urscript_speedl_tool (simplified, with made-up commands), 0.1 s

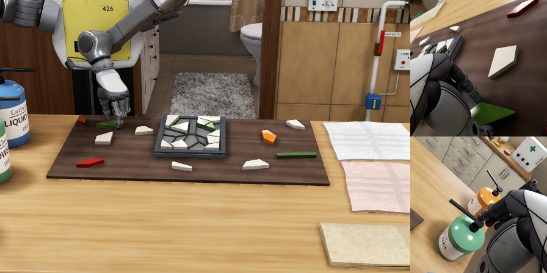R -526 412 1431, 0 100 0, 14 0 -99, 104, tips 9 -10 133, 25 112 135, 7 113 135, -11 113 131. L -259 707 1574, 0 100 0, -64 0 76, 22, tips 14 -23 134, 16 -77 136, 7 -47 80, -11 -43 71. Base. Camera 733, 1 43 90, 100 -1 0

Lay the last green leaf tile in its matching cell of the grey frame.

right: speedl(in_tool([0.000, 0.000, 0.000, 0.00, 0.00, 0.00]), a=5)
right: rq_move(0)
right: set_thumb([0.000, 0.000, 0.000])
right: set_index([0.000, 0.000, 0.000])
right: set_middle([0.000, 0.000, 0.000])
right: set_ring([0.000, 0.000, 0.000])
left: speedl(in_tool([0.000, 0.000, 0.000, 0.00, 0.00, 0.00]), a=5)
left: rq_move(217)
left: set_thumb([0.003, -0.020, 0.000])
left: set_index([0.000, 0.000, 0.000])
left: set_middle([0.000, 0.000, 0.000])
left: set_ring([0.000, 0.000, 0.000])
set_base([0.000, 0.000, 0.00])
